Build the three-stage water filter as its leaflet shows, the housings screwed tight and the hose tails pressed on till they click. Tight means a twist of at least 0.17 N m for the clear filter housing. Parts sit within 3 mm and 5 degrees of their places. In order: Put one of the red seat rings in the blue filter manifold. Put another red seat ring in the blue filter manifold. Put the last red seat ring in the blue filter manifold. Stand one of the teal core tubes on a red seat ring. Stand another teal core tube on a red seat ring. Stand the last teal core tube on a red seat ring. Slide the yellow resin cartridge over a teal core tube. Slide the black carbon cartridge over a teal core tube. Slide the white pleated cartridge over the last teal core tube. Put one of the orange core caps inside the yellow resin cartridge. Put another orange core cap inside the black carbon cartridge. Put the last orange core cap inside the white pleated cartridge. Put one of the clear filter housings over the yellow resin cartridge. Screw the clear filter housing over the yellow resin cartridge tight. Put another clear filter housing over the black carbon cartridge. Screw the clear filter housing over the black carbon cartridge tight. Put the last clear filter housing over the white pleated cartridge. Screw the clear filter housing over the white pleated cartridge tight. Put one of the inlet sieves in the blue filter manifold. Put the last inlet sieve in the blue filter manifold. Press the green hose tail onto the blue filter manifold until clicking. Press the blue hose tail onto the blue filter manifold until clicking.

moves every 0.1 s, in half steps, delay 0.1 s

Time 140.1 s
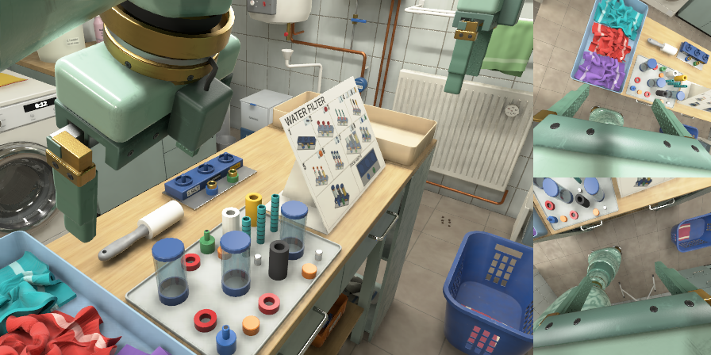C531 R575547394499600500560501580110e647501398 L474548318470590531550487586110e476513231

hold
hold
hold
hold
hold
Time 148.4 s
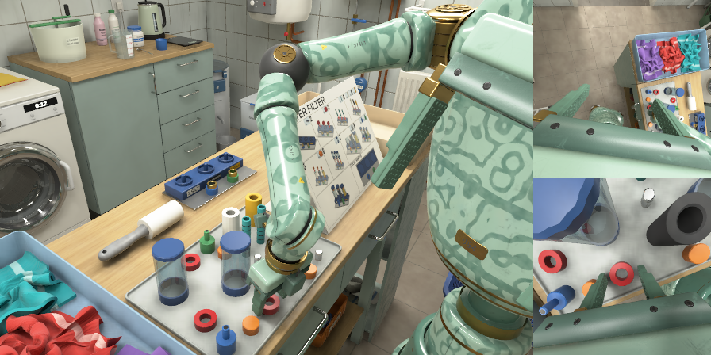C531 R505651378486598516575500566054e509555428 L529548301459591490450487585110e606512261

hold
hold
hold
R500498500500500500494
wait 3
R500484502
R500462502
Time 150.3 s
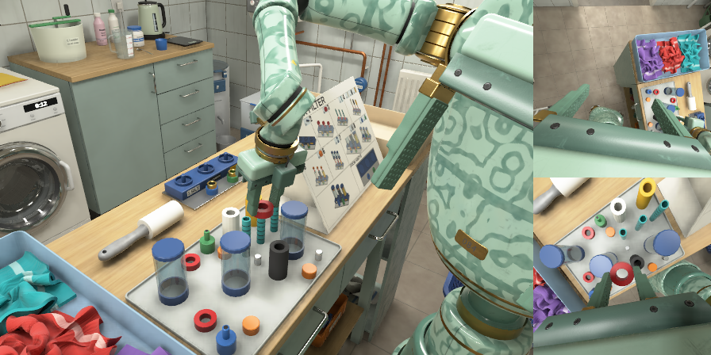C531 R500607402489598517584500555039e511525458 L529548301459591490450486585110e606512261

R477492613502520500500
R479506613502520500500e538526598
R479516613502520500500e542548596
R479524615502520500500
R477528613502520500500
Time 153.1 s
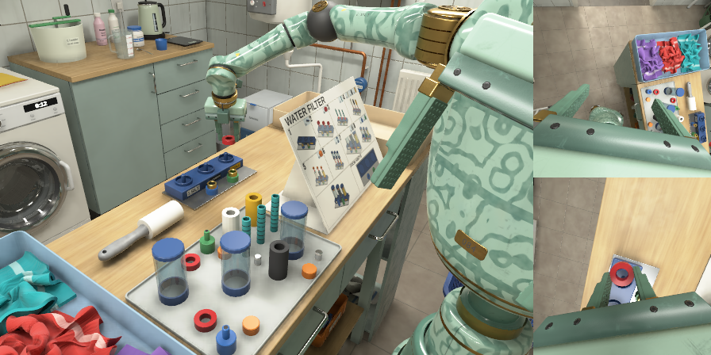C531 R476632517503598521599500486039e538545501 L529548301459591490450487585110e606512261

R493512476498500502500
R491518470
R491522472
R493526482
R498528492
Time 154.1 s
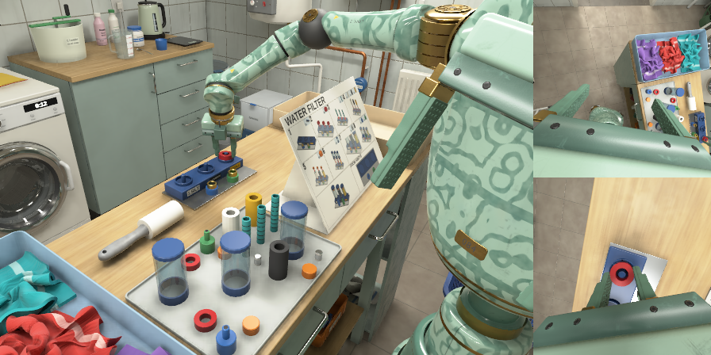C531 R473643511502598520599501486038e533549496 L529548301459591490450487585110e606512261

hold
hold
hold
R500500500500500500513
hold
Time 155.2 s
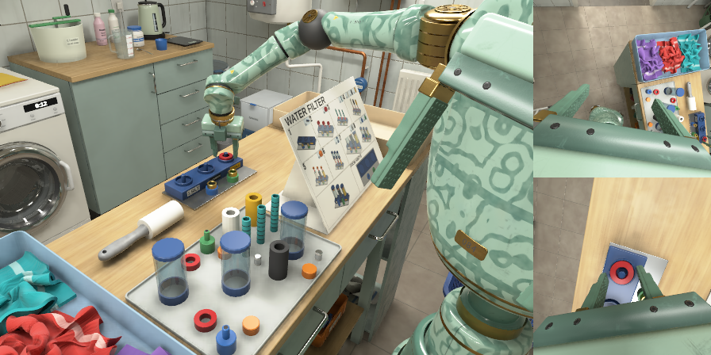C531 R473640510502598520599501486052e533548497 L529548301459591490450487585110e606512261

R493470422494494500500
R490480398494492500500
R489490388494492500500
R489496384494490500500
R489496382492490500500
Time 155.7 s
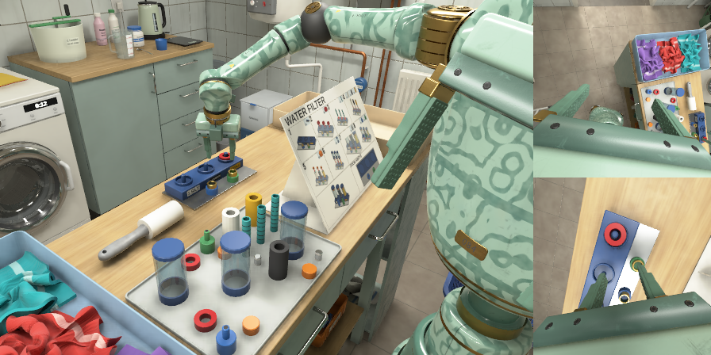C531 R471635488501599516600501492054e531545495 L529548301459591490450487585110e606512261

R491496384492490498500
R491496384492492498500
R489496384492492500500
R489496384492490500500
R489496386494490500500
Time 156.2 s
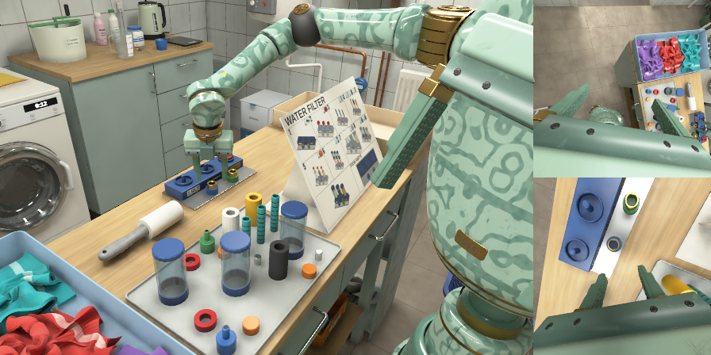C531 R468634457500599510600500500054e522546484 L529548301459591490450487585110e606512261

R489496382494490500500
R491496384492490500500
R489494384492492498500e467500431
R489494384492492498500
R489498386494490500500
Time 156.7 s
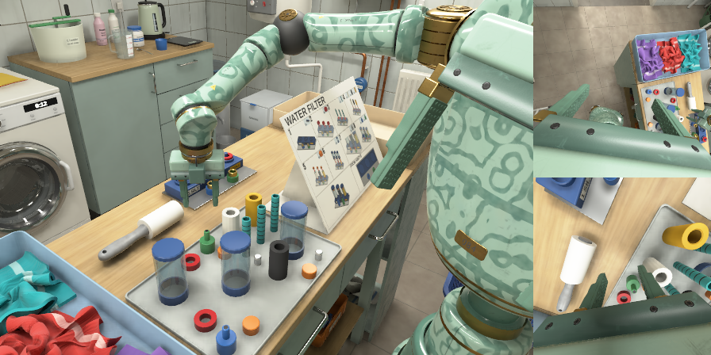C531 R465633427500600504600499509054e512547467 L529548301459591490450487585110e606512261

R492518396494490500500
R492538412494492500500
R496546448
R499540480
R502524500
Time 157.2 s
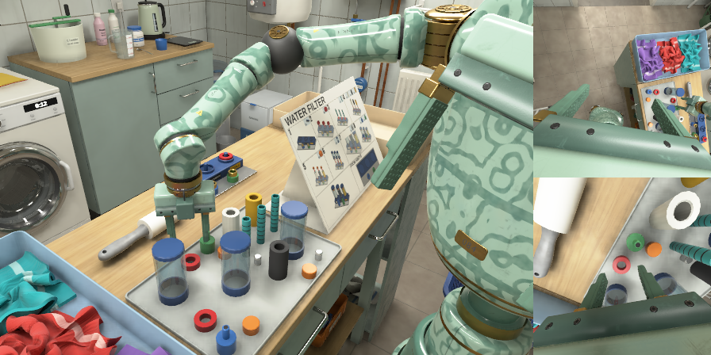C531 R463641406501600501599499515054e509554451 L529548301459591490450487585110e606512261

hold
R500500502
hold
hold
hold
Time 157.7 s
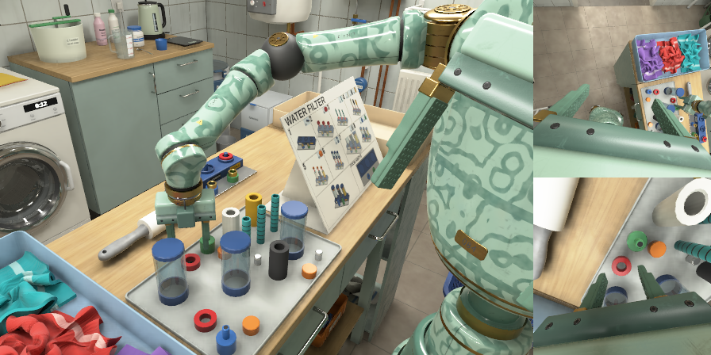C531 R464642406500600500599500515054e509555451 L529548301459591490450487585110e606512261

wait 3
R500498502
hold
hold
R502498500
hold
R500504500
R500514500
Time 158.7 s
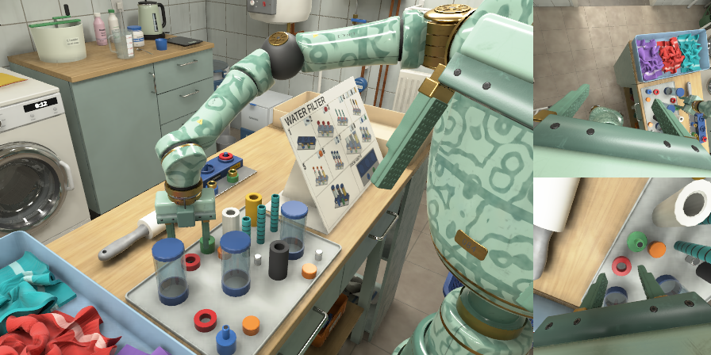C531 R463643406500600500599500515054e509555451 L529548301459591490450487585110e606512261

R500526500
R500538498
R500538498
R500526500
R500512500
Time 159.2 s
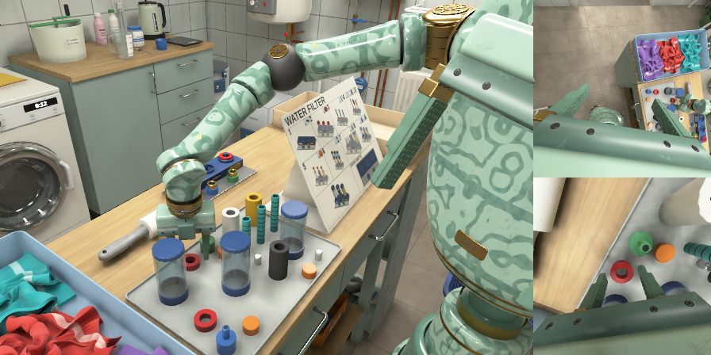C531 R463650406500600500599499515054e510560448 L529548301459591490450487585110e606512261

hold
hold
hold
R502498502500500500480
hold
R500500500
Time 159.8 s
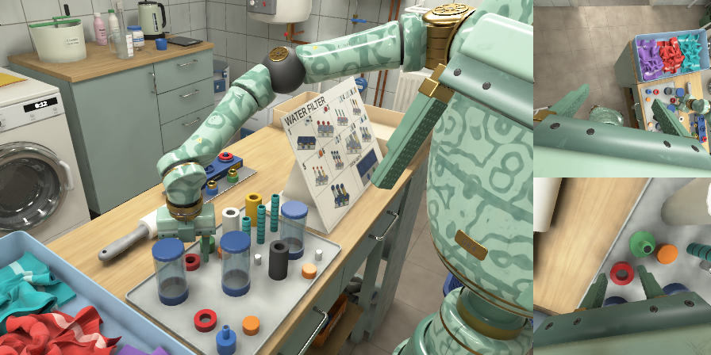C531 R463651406500600500599500515040e510560448 L529548301459591490450487585110e606512261

R500500500
hold
R500500500500500500493
hold
R502500500500500500504
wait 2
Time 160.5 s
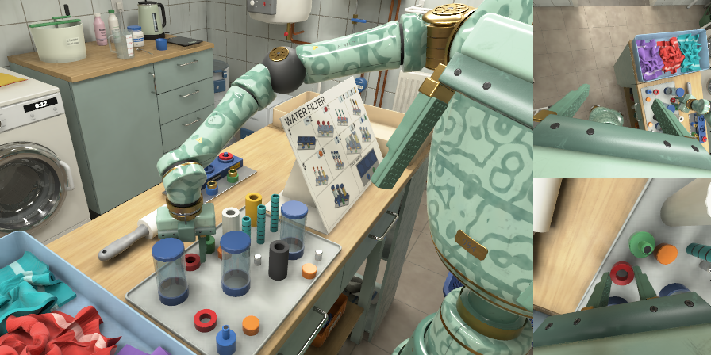C531 R463651406500600500599500515040e510560447 L529548301459591490450487585110e606512261

hold
R500484500
R500466502
R499440516500504500500
R501424534500508500500
R501428560500514500500
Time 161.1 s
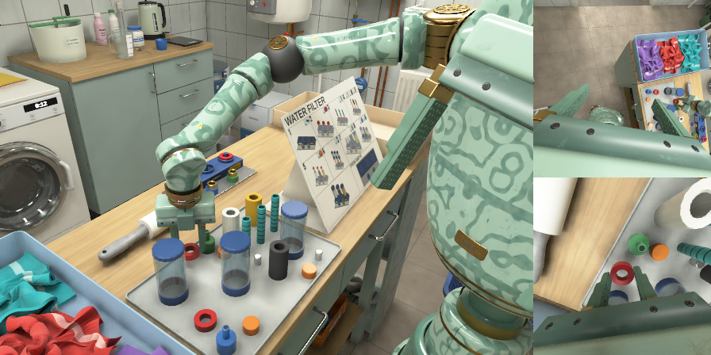C531 R463640409500600500599500512040e510553454 L529548301459591490450487585110e606512261

R502448584500520500500
R502472600500526500500
R503486608500528500500
R501492610500528498500
R501492608500526498500
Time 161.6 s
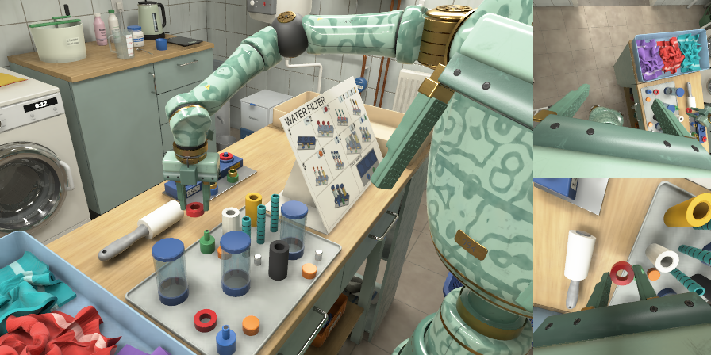C531 R463632437500600500599500488040e516547474 L529548301459591490450487585110e606512261

R501492608500526500500
R503492608500526502500
R503492608502526500500
R503492608502526500500
R501492608502528500500
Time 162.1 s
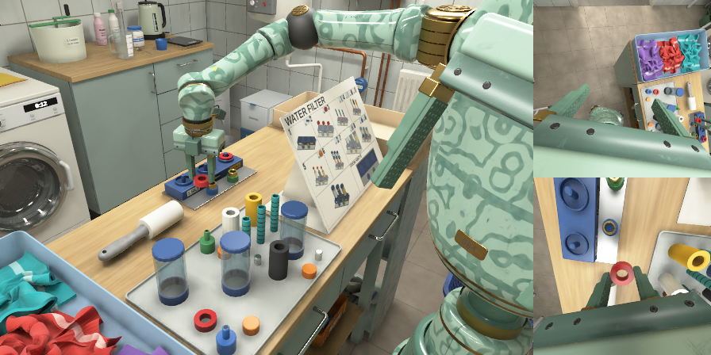C531 R464630462500600500595500467040e525546488 L529548301459591490450487585110e606512261

R501494608500528500500
R501492608500526500500
R503492606500526500500
R502498604502526500500
R502504594502522500500
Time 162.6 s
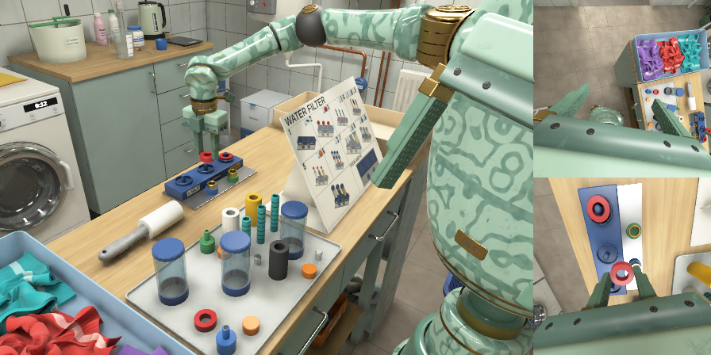C531 R464629493500600500583499444040e530547494 L529548301459591490450487585110e606512261

R501516562502514502500
R501524528
R500518506
R500506500500500500500
hold
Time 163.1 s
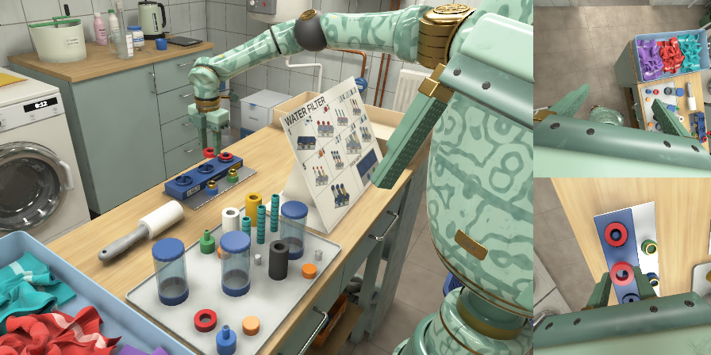C531 R464633499500600500580500440040e530549493 L529548301459591490450487585110e606512261

hold
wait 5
R500500498
hold
hold
hold
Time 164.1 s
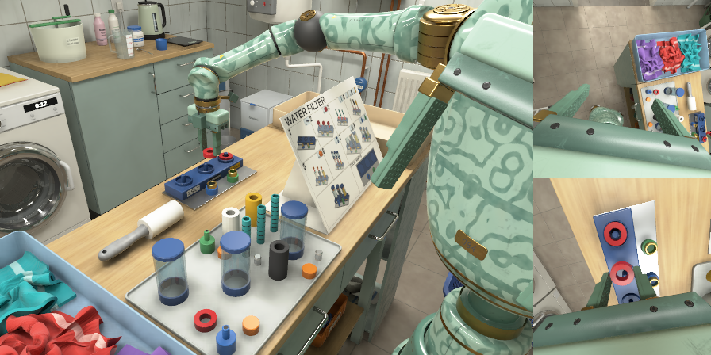C531 R464633499500600500580500440040e530549493 L529548301459591490450487585110e606512261

R493502488
R487506479
R485514475
R487520481
R494526490
R498528498
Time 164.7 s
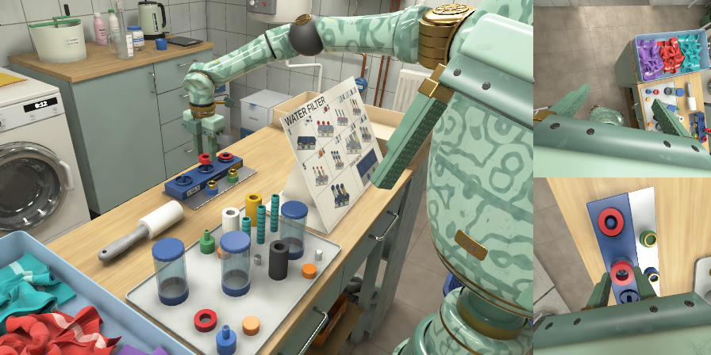C531 R461638494500600500580500440040e526552488 L529548301459591490450487585110e606512261

R500524500500500502500
R500516498
R500512500
R500512500
R500512498
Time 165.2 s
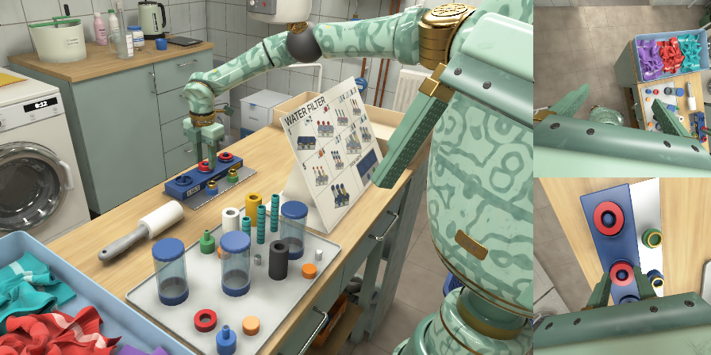C531 R461642494500600500580500440040e525555486 L529547301459591490450487585110e606512261

hold
hold
R500498496e498490500
R500486496
R498468496
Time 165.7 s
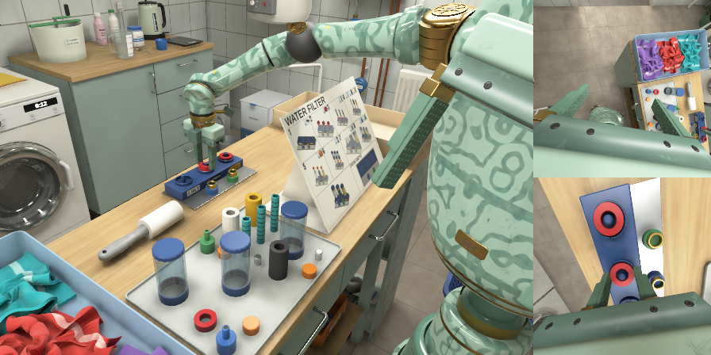C531 R460641493500600500580500440040e525554487 L529548301459591490449487585110e606512261

R502456502
R508460510
R515474519
R517488525
R515494523
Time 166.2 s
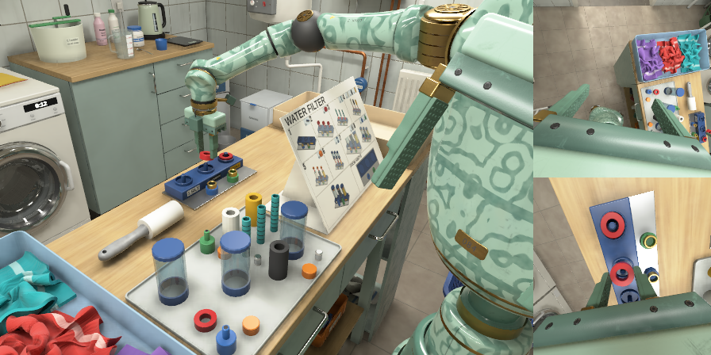C531 R463634497499600500580501440040e529549492 L529548301459591490450487585110e606512261

R511498514
hold
R502500500500500498500
hold
hold
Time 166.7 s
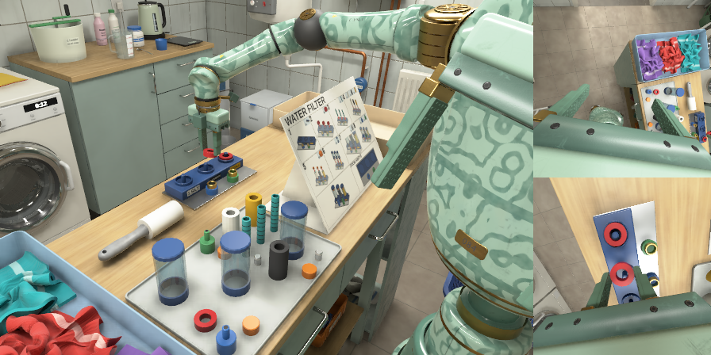C531 R464633499500600500580500440040e529549493 L529548301459591490450487585110e606512261

hold
hold
R491502488
R485506477
R483514477
R487520483498500502500
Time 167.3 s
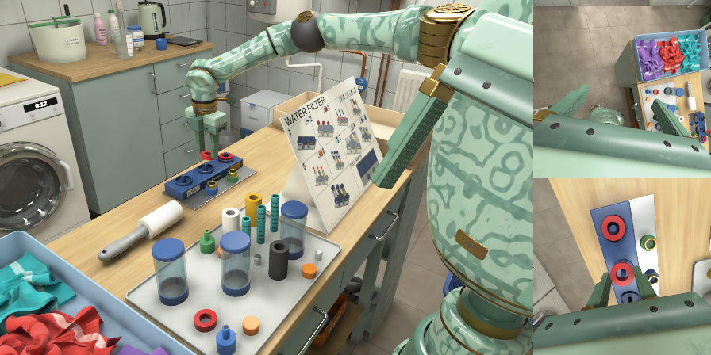C531 R461635495500600500580499440040e527550490 L529548301459591490450487585110e606512261

R494526490
R500526496
R502524500
R500518500
R500514500
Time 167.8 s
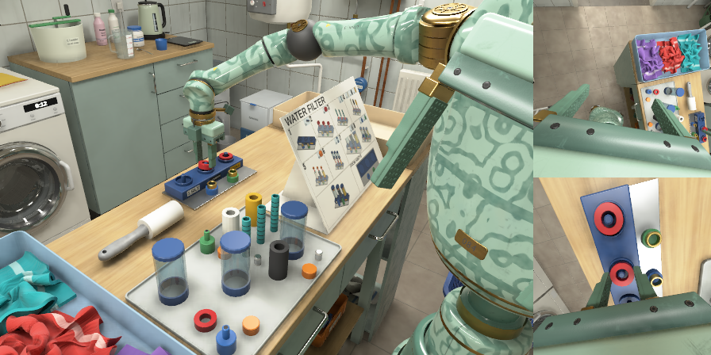C531 R461641494500600499580500440040e525554487 L529548301459591490450487585110e606512261

R500512500
R500508500
hold
hold
R500498500
R500486500
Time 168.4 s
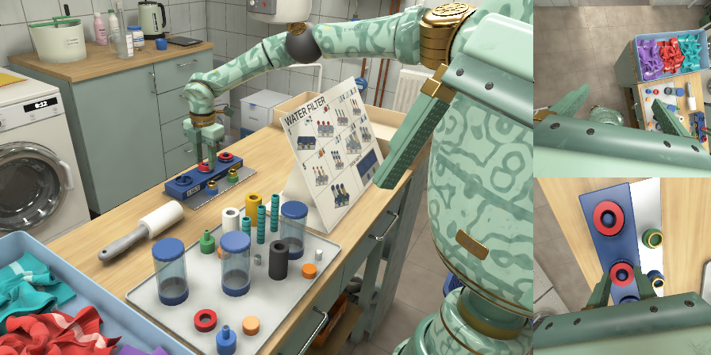C531 R461642494500600499580500440040e525555486 L529548301459591490450487585110e606512261

R500468500
R504458500
R508462510
R513472519
R515486523502500498500
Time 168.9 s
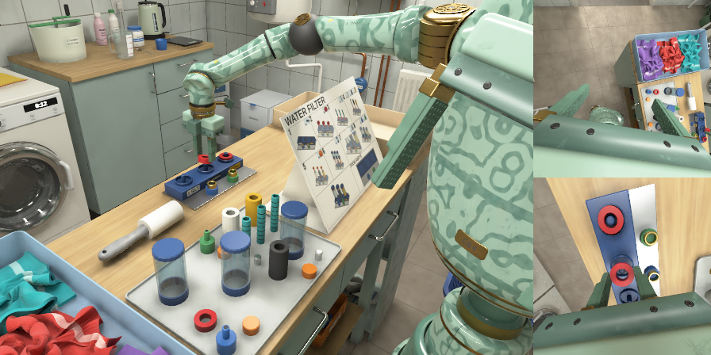C531 R462634496499600499580500440040e528550491 L529548301459591490450487585110e606512261

R517496521
R511498512
hold
hold
hold
